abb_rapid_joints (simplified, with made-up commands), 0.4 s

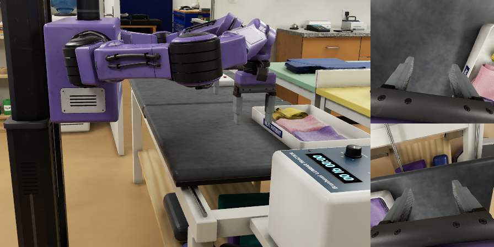R joints 99 47 88 107 -47 -112 2, 478 -159 132, 0 0 -100, -99 -10 0, 75. L joints 77 50 113 108 -46 -132 19, 481 200 132, 0 0 -100, 100 9 0, 70. Torso joints 596. Base. Camera 180 -1250 439, 10 95 -28, 99 -11 1
T_ROB_R: MoveAbsJ [98.5,46.6,87.6,107.3,-46.6,-112.2,1.6], v10, fine, tool0;
T_ROB_R: g_MoveTo 74.9;
T_ROB_L: MoveAbsJ [76.9,50.3,112.8,108.1,-45.9,-131.8,19.0], v10, fine, tool0;
T_ROB_L: g_MoveTo 69.9;
Set_torso [596.0];
Set_base [0.0,0.0,0.0];

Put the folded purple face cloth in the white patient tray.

Stop;
